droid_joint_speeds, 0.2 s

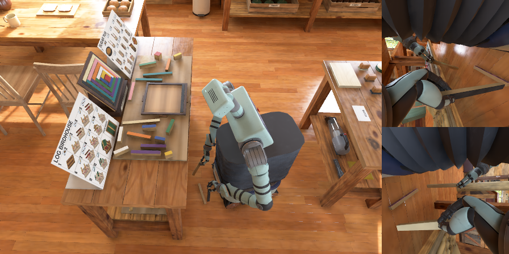R joints 12 33 -47 89 -2 -4 -35, 333 -112 284, 58 2 -82, 2 100 4, 0, tips 10 34 103, 18 38 102, 4 53 107. L joints 14 36 -49 94 4 -11 -37, 334 113 292, 57 0 -82, 3 100 2, 7, tips 13 -29 104, 18 -49 105, 4 -49 105. Torso joints 19. Base. Camera 630 824 2048, -14 -58 -80, -97 24 -1

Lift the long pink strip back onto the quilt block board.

[-0.01, 0.00, 0.01, 0.01, -0.01, 0.01, -0.01, 1.00, 0.000, 0.000, 0.000, 0.000, 0.000, 0.000, 0.000, 0.000, 0.000, -0.02, -0.01, 0.01, 0.02, -0.01, -0.01, -0.01, 1.00, 0.000, 0.000, 0.000, 0.000, 0.000, 0.000, 0.000, 0.000, 0.000, 0.000, 0.110, 0.033, 0.18]
